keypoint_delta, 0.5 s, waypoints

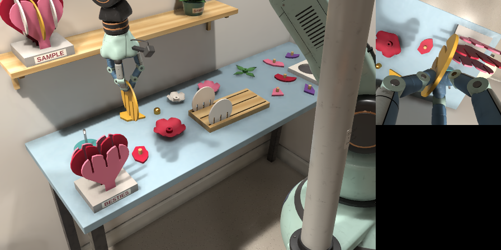R -156 482 834, 5 100 2, -88 6 -48, 1, tips 0 -12 146, 6 4 145, -5 4 146. Base. Camera 1545, 0 59 81, 100 -1 0

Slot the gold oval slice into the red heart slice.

R425515415493500500504500500t500513493i486491490m514490490 B500500500
